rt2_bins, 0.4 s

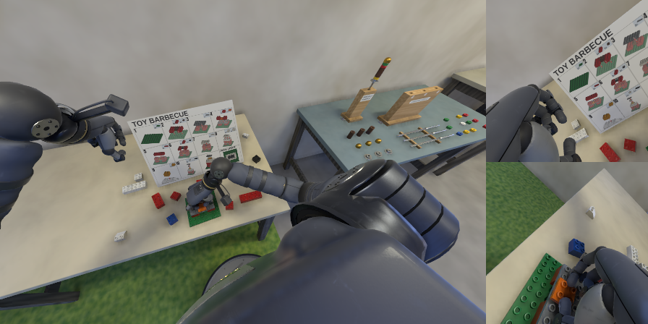R 405 -60 37, 1 2 -100, 25 97 2, 8, tips 18 31 105, 18 63 106, 7 45 62, -10 43 56, -22 42 51. L 520 40 339, 0 0 -100, -97 26 0, 12, tips 18 -28 106, 17 -66 108, 6 -44 74, -10 -40 66, -22 -39 59. Base. Head -37 53. Camera 106 -45 663, 48 -36 -80, -60 -80 0

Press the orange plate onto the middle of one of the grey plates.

0 129 127 138 128 128 128 230 127 124 129 127 134 129 128 128 128 128 128 128 128 128 128 128 128 128 128 128 128 223 128 128 128 128 128 128 128 128 128 128 128 128 128 128 128 128 128 128 128 128
